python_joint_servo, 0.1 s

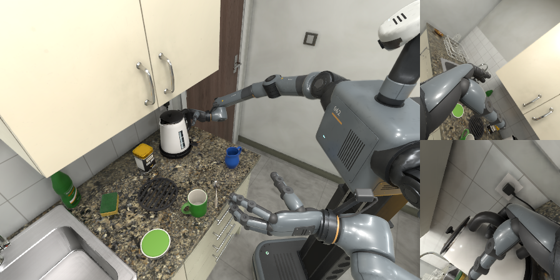R joints 25 65 -51 42 -135 -45 -51, 637 -519 152, 73 68 0, 68 -73 0, 51, tips 22 -29 115, 23 38 109, 6 40 107, -12 39 106. L joints -24 47 28 142 -107 29 -99, 446 192 467, 49 -87 -2, -87 -49 1, 96, tips 17 13 122, 29 -106 124, 6 -107 125, -18 -107 121. Torso joints 841. Camera 571 486 872, -6 -75 -66, -100 8 0
right.servo_j([0.434, 1.127, -0.895, 0.727, -2.362, -0.789, -0.884])
right.gripper.move(0.051)
right.move_thumb(0.022, -0.029, 0.115)
right.move_index(0.023, 0.038, 0.109)
right.move_middle(0.006, 0.040, 0.107)
right.move_ring(-0.012, 0.039, 0.106)
left.servo_j([-0.426, 0.824, 0.496, 2.477, -1.859, 0.513, -1.722])
left.gripper.move(0.096)
left.move_thumb(0.017, 0.013, 0.122)
left.move_index(0.029, -0.106, 0.124)
left.move_middle(0.006, -0.107, 0.125)
left.move_ring(-0.018, -0.107, 0.121)
torso.move(0.841)

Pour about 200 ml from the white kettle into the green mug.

right.servo_j([0.365, 1.166, -0.861, 0.846, -2.300, -0.763, -0.966])
right.move_index(0.023, 0.037, 0.109)
right.move_ring(-0.012, 0.039, 0.105)
left.servo_j([-0.428, 0.824, 0.497, 2.477, -1.855, 0.511, -1.726])
